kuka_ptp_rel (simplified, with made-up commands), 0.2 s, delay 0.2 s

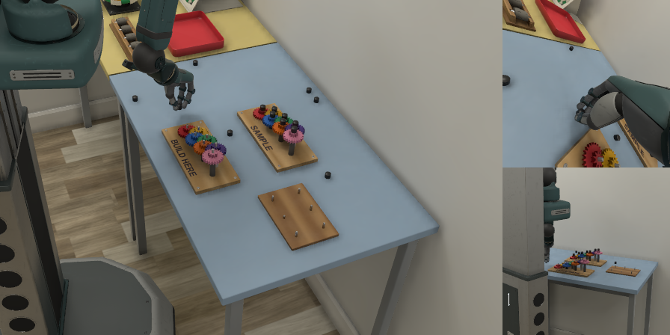R joints -45 75 124 -56 0, 313 272 44, 0 0 -100, 71 70 0, 5, tips 17 36 124, 25 57 126, 6 55 124. Torso joints 825. Base. Camera 280 -1133 1096, 12 73 -67, 99 -12 6

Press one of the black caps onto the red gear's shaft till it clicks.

PTP_REL {A1 4.53, A2 0.18, A3 2.64, A4 -3.23, A5 -0.07}
GRIP(0.0)
